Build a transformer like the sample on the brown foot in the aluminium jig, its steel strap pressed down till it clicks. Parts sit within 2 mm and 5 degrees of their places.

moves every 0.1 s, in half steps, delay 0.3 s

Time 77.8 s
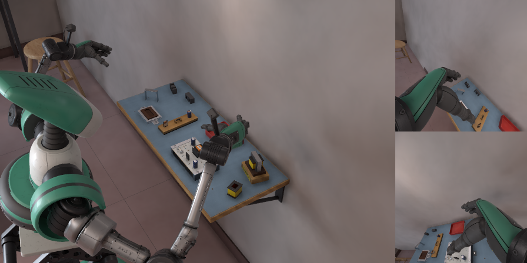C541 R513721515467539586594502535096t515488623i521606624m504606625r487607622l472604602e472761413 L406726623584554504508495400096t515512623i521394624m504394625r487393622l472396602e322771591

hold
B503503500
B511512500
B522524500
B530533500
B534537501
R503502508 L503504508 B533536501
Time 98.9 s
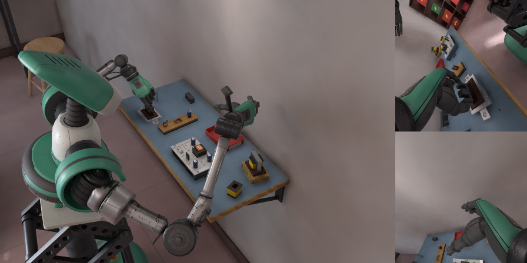C541 R524721541467539586594502535096t515488623i521606624m504606625r487607622l472604602e482761438 L439791631528594518447500585032t514485624i515421625m506455563r490457556l478458551e346780620

L503510500
L501510501
L500508500
L499508499
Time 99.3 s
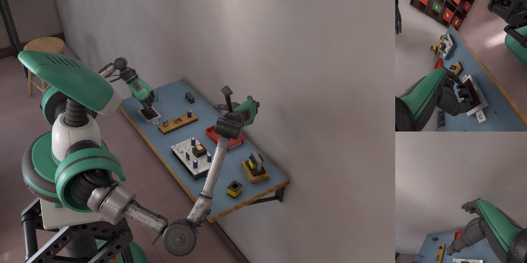C541 R524721541467539586594502535096t515488623i521606624m504606625r487607622l472604602e482761438 L438794631528594517446501584032t515485624i515421625m506455563r490457556l478458551e345782618

hold
hold
hold
hold
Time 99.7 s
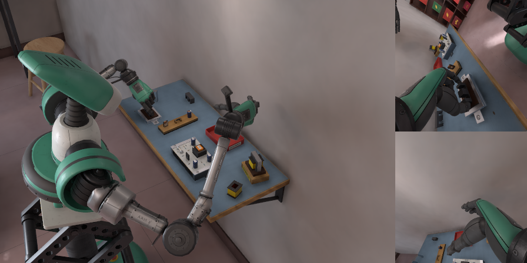C541 R524721541467539586594502535096t515488623i521606624m504606625r487607622l472604602e482761438 L438796631528594517446501584032t515485624i515421625m506455563r490457556l478458551e344782617

hold
Lt501489499i501511499
L500498500t500501500i500501500
Li500499500
Lt500501500i500498500
Lt500501500i500498500
Lt500502500i500498500
Lt500505500i500496500m500501504r500501502l501502502
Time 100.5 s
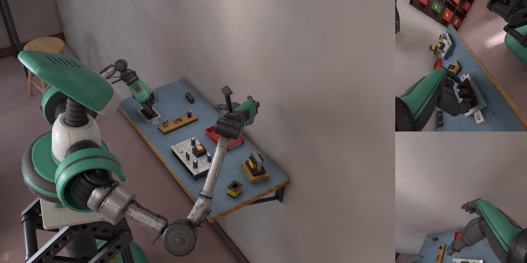C541 R524721541467539586594502535096t515488623i521606624m504606625r487607622l472604602e482761438 L438795631528594518446501584036t515488625i515418625m506455563r490457556l478458551e344782617

Lt500504500i500497500m500502507r500502506l501503503
L500498500m500502508l501502505
L500490500m500500506
L501480499m500499504r500500502l501500503
L510462493r500500502l500500502
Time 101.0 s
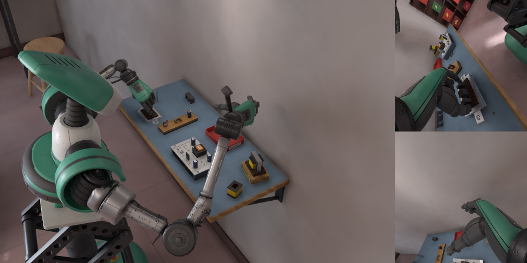C541 R524721541467539586594502535096t515488623i521606624m504606625r487607622l472604602e482761438 L438795631528594517446501584041t515492625i515415625m506457570r490459561l479461554e344782617

L520448486500498500500t500498500i500503500m500500502r500500504l500500503
L538442470501496499500t500496500i500504500e522468541
L556446451503496497500
L567462434504494496500t500499500
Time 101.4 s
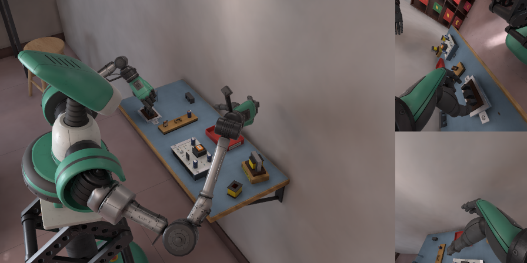C541 R524720541467539586594502535096t515488623i521606624m504606625r487607622l472604602e482761438 L440789630528594518445501584041t515492625i515415625m506456574r490459564l478461558e347780621

L574478424504494496500t501493499i501508499m500500498r500500499l501500499
L577490416503492494500t501500500i500501500m500500499r500501500l501500500
L574496416503494494500t500492499i500508499m500500499r500500499l500500499
L559498432503494494500t500502500i500496500m500500501r500500501l500500501
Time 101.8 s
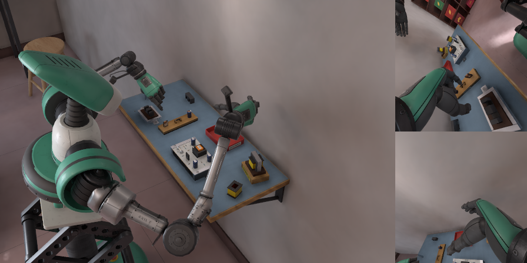C541 R524721541467539586594502535096t515488623i521606624m504606625r487607622l472604602e482761438 L453781618529593521442499582034t515488624i515421625m506457574r490459566l479461559e353771631

L542498452e531408531
L532500464500496494500e528452517
L531500469e542512505
L536502460500498497500e559566500
